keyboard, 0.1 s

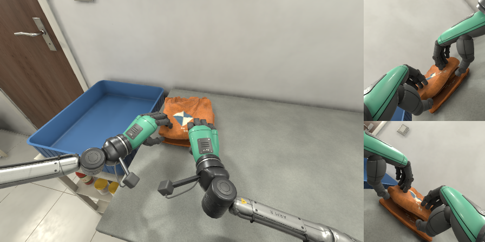R 32 383 330, -7 70 71, -7 -71 70, 34, tips 15 22 124, 21 71 125, 4 71 125, -12 71 121, -28 73 110. L -58 385 352, 46 70 54, -47 71 -53, 33, tips 15 -23 124, 21 -71 125, 4 -71 125, -12 -72 122, -28 -73 110. Base. Head 2 32. Camera 1238, 0 69 73, 100 1 0

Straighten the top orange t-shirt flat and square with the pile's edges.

R> r1 s1 L> x1
